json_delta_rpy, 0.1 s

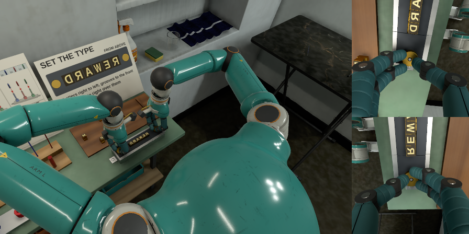R 403 -84 813, 0 5 -100, 100 4 0, 4, tips 0 -10 145, 12 7 147, -12 15 147. L 402 74 813, 0 -5 -100, -100 -6 0, 6, tips 0 11 144, 12 -14 146, -12 -12 146. Base. Camera -25 274 1540, 44 -47 -76, -64 -76 10

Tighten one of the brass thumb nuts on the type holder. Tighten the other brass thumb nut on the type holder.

{"right": {"position": {"x": 0.0, "y": 0.0, "z": 2.0}, "grip": 0.00, "thumb": {"thumb_x": 0.0, "thumb_y": -17.5, "thumb_z": 5.5}, "index": {"index_x": 0.0, "index_y": 14.5, "index_z": 4.0}, "middle": {"middle_x": 0.0, "middle_y": 15.1, "middle_z": 4.0}}, "left": {"position": {"x": 0.1, "y": 0.0, "z": 2.0}, "grip": 0.02, "thumb": {"thumb_x": 0.0, "thumb_y": 16.5, "thumb_z": 5.0}, "index": {"index_x": 0.0, "index_y": -14.0, "index_z": 3.5}, "middle": {"middle_x": 0.0, "middle_y": -14.5, "middle_z": 3.5}}}
